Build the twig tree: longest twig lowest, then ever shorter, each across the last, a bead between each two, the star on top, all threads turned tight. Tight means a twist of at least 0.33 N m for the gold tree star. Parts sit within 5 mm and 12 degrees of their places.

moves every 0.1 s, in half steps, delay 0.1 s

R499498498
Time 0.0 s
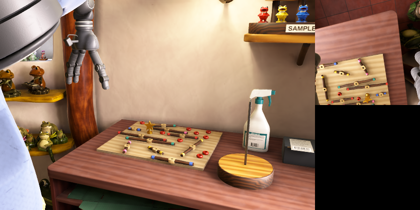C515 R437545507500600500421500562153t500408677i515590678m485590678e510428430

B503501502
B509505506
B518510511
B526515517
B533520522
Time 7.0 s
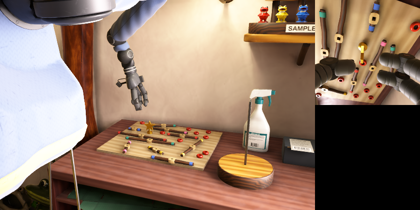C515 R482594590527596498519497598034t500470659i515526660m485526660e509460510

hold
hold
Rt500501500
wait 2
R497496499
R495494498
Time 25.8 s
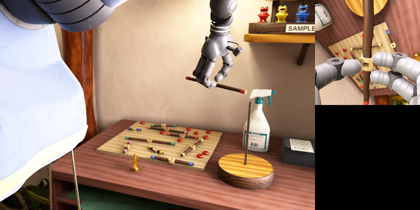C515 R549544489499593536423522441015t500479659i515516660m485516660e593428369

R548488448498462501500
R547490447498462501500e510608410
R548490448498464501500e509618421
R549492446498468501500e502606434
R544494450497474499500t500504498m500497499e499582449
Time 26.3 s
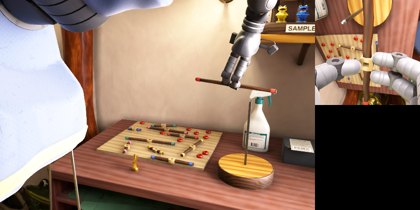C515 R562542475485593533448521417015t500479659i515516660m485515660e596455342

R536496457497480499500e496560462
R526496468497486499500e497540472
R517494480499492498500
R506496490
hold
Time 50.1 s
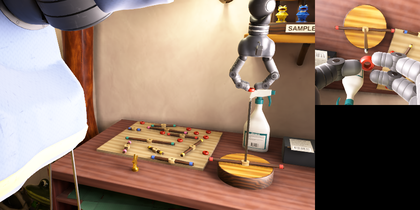C515 R578548486499599511404496527013t500480658i515515660m485515660e600450372

R496502493497502499500
R496508488496502497500
R497516490496500497500
R496522493
R496522497
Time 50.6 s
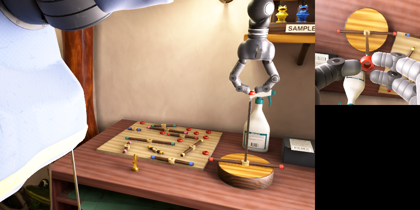C515 R578552485500600509404498528013t500480658i515515660m485515660e600450373

R496520497
R497518499
R496514500
R496508500
hold
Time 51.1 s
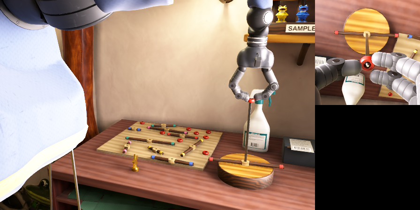C515 R578557485500600509404498528013t500480658i515515660m485515660e601453374

hold
Ri500498499m500497499
hold
R496506497
R496520497e501506502
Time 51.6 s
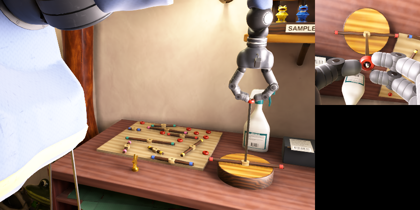C515 R578558485500600509404498528013t500480659i515515660m485514660e601453374

R497536499e503510501
R499550498504500498500e504524495
R498556496513500495500e506538463
R495552494526500493500
R495546491531500491500
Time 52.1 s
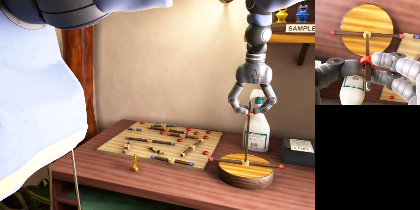C515 R578571485502599515404498527013t500480659i515515660m485514661e601457372

R495544491531500491500e498574404
R495556494532500492500
R495572496528500493500
R498582496518500495500
R496586497
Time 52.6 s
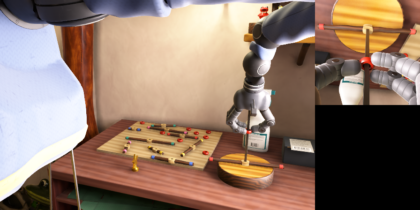C515 R578587484510591540404498527013t500479658i515514660m485515661e601473353

R496580497
R496572497e500518513
R496558497e501518511
R498546496e502524504
R498532496
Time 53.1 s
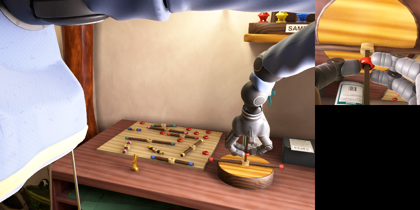C515 R578607484510591541404498527013t500479658i515514660m485515661e601479356

R498522496
R496510497
hold
hold
Rm500497498
Rt500501500m500499499
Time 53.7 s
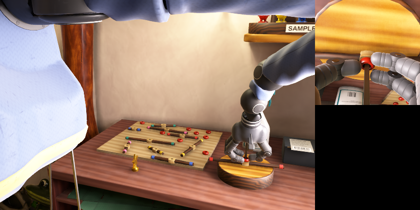C515 R578611484510590542404498527013t500479658i515514660m485515661e602482357

R496500497t500499500i500501500m500501500
Rt500497500i500503500m500502500
Rt500496500i500504500m500504500
Rt500495500i500505500m500505500
Rt500494500i500509500m500509499
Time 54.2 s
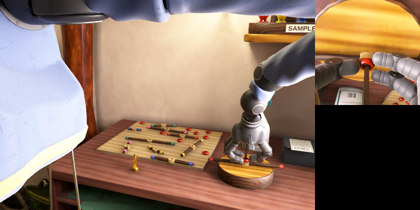C515 R578612484510590542404498527019t500476659i515517660m485518661e602482357

Rt500497500
hold
hold
Ri500501500
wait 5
R497496499
R496490493
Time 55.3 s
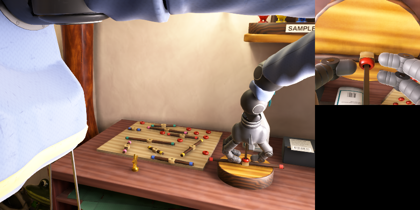C515 R578612484510590542404498527031t500472659i515525660m485526660e602482357

R493484486
R485476476500502500500
R477470469500506500500
R467466472498514501500
R454464481496522502500
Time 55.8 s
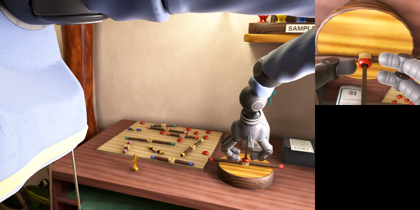C515 R576607479511590541404498529031t500472659i515525660m485526660e600482351

R446468501496528500500
R442476519494532501500e515480596
R440482533492536502500
R441486542492536502500
R439490547495536503500
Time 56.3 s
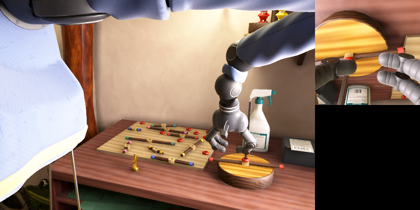C515 R562600480519592534416498554031t500472659i515525660m485526660e603477369

R438492550495536503500
R437494553495534503500
R439496556495532503500
R438496563496534505500
R434496568496534505500
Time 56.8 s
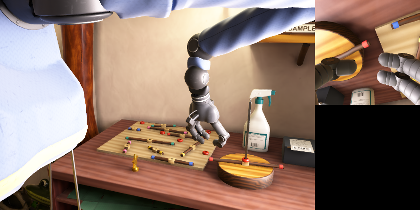C515 R546599494525594523438498578031t500472659i515525660m485526660e599474412

R429498572496536505500e446496640
R428500575496536505500e442498631
R430500574497534504500e441504616
R432502573498534505500e439500604
R430508574498534505500e430474604
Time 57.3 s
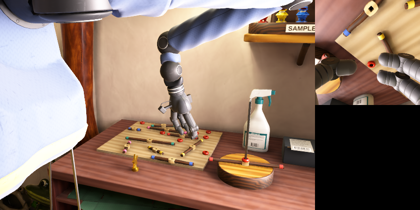C515 R528599514526596510467499595031t500472659i515525660m485526660e584472450

R429504577498534505500e413442610
R430504579500534504500e415456598
R432510578501534506500e429500577
R433516575501536506500e439530565
R435520574501536506500e441544560
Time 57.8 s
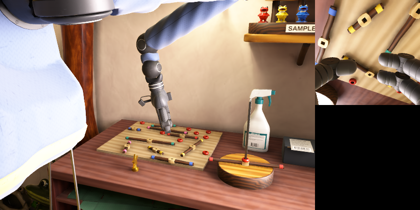C515 R509603536523597500500500600031t500472659i515525660m485526660e561465478

R437528571501532506500e447544550
R444536562503528505500
R455538548504522503500
R470540529504516503500
R484538513
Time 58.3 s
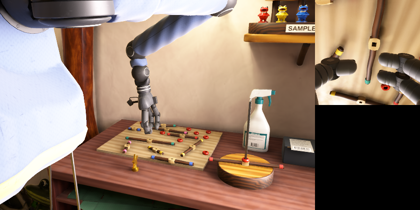C515 R493611554517598494530500596031t500472659i515525660m485526660e546476492

R494528505503502501500
R496514502
R497504499
R499498498500500500500
hold
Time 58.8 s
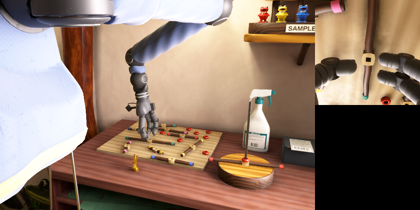C515 R491618556516599495533499594031t500472659i515525660m485526660e544482494

hold
hold
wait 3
R497504499
R498510501
R498514501
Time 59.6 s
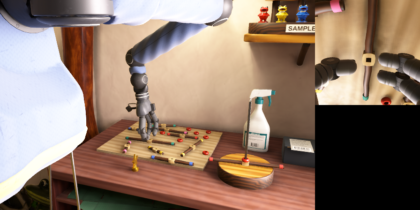C515 R491619556516599495533500594031t500472659i515525660m485526660e544483493

R498516501
R497514499
R497510499
R497504499e492502506
Re495498503
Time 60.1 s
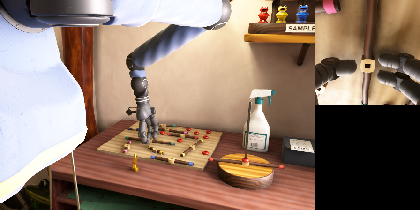C515 R492624556516599494533500594031t500472659i515525660m485526660e543486494

hold
hold
hold
R497496499
hold
R496496500
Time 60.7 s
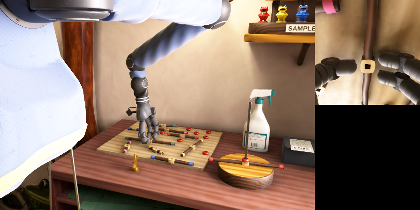C515 R491624556516599495533500594031t500472659i515525660m485526660e543485494

hold
R497496499
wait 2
Rt500505500i500496500m500495500
hold
Rt500505500i500496500m500495500
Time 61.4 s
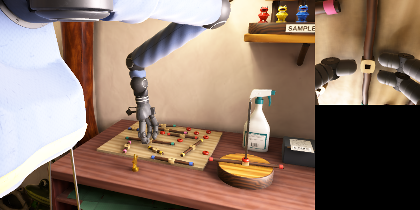C515 R491623556516599495533500594030t500473659i515525660m485526660e543485494

Rt500503500i500496500m500495500
Rt500502500i500496500m500495500
Rt500503500i500496501m500495500
Rt500503500i500496501m500495500
Rt500499500i500495500m500499500
